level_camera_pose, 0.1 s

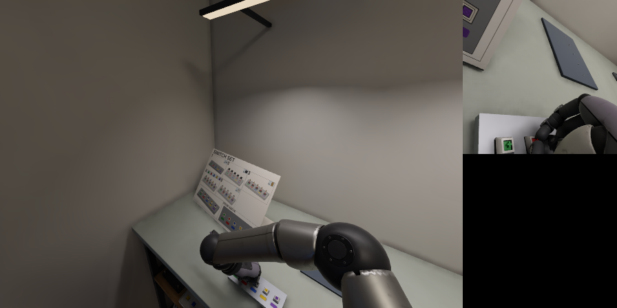R 50 549 349, 0 100 8, 99 -1 13, 0, tips 15 32 87, 16 47 88, 5 36 61, -8 34 55. Base. Camera 563, 0 36 93, 100 0 0
R512637337500600508599499513000t500500500i500500500m500500500r500500500 B500500500

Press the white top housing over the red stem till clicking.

R512637337499600506599500513000t505526482i506476482m500500498r500500498
